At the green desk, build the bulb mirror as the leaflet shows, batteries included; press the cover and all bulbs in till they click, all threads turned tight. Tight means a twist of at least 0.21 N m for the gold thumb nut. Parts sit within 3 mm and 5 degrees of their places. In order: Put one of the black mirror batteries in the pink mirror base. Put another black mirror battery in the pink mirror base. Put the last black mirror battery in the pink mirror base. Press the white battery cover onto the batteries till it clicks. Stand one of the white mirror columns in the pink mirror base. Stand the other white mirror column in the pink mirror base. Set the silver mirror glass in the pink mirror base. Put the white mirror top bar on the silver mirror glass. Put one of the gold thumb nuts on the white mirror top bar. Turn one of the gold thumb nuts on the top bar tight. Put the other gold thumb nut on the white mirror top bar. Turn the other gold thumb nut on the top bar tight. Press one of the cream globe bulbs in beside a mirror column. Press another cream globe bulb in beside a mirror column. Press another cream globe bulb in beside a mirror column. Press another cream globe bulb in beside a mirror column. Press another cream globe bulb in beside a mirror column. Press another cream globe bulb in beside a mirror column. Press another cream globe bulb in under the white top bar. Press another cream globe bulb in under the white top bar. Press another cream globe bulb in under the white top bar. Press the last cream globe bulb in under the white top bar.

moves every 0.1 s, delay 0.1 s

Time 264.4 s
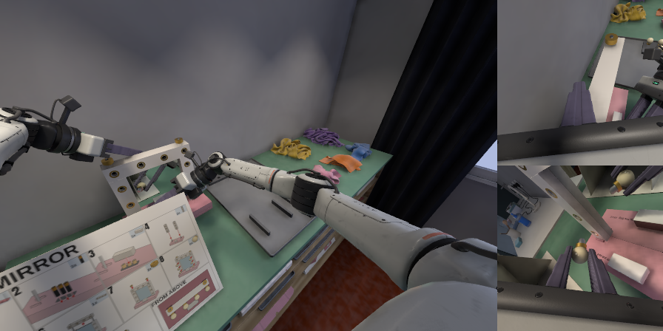C533 R419612345417547471521575562030e537570324 L408571376529561574593500463000e433525266 E470533

R484513492488514504500
R485514494488514505500
R485514495488515505500
R485514495489515506500
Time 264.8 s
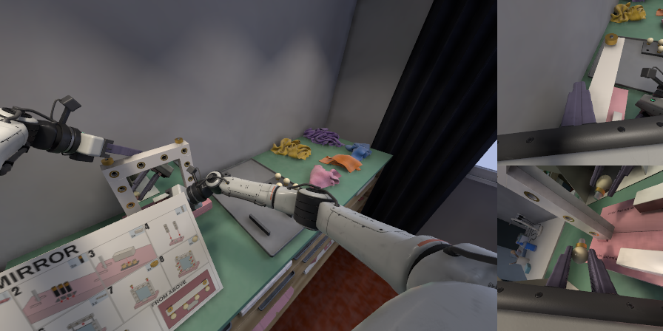C533 R412618343409537482527587542030e539579321 L408571376529561574593500463000e433525266 E470533

R486514497490515507500
R488514499490514507500
R490512499493512505500
R493509499495509504500
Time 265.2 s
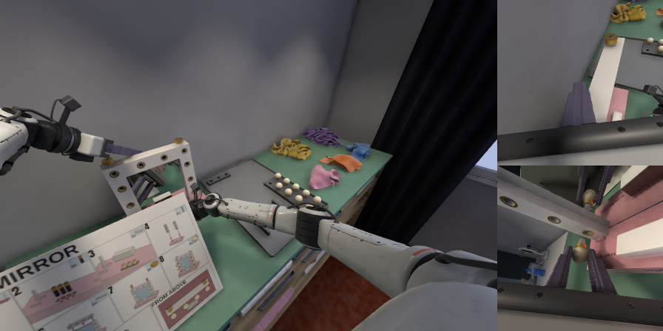C533 R407623342404527496525593526030e539588315 L408571376529561574593500463000e433525266 E470533

hold
R499502501
hold
hold
